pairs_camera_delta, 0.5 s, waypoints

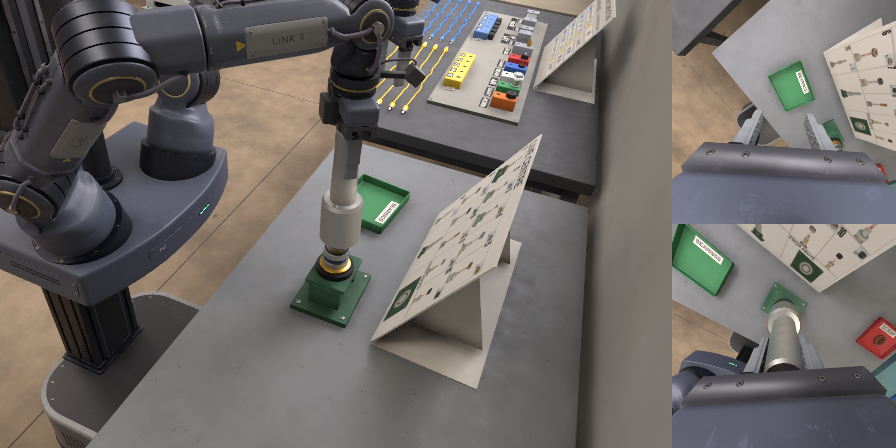R 15 -96 824, -8 77 64, 25 63 -73, 40. L 108 -305 1067, -8 77 63, 49 59 -65, 60. Base. Camera 747, 8 -77 -64

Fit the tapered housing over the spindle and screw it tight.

R: position x=-3 y=+21 z=+17 rotation rx=+0.0 ry=-0.1 rz=+0.0 grip=-40 | L: position x=+0 y=+0 z=+0 | base forward=+0 left=+0 turn_left=+0.0
